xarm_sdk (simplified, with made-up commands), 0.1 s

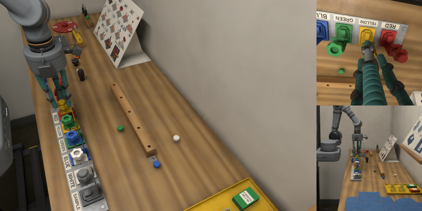R 314 111 145, 1 0 -100, -77 63 -1, 33. Base. Camera 318 -529 672, 36 63 -69, 89 -46 4
arm.set_servo_cartesian([313.7, 110.8, 144.6, -179.6, 0.4, -129.3])
arm.set_gripper_position(222)
base.move(0.0, 0.0, 0.0)

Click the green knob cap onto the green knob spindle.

arm.set_servo_cartesian([314.5, 110.2, 154.6, -179.6, 0.4, -130.3])
